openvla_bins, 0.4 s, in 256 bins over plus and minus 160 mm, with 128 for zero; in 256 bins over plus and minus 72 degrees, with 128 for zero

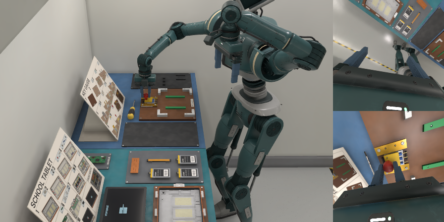R -114 -88 2120, 1 85 53, 100 2 -4, 27. L 204 -135 1322, 0 85 53, -35 -50 80, 110. Base. Camera 1109, 0 -85 -53

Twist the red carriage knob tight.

128 128 128 128 130 129 93 128 128 128 128 128 128 255 128 128 128
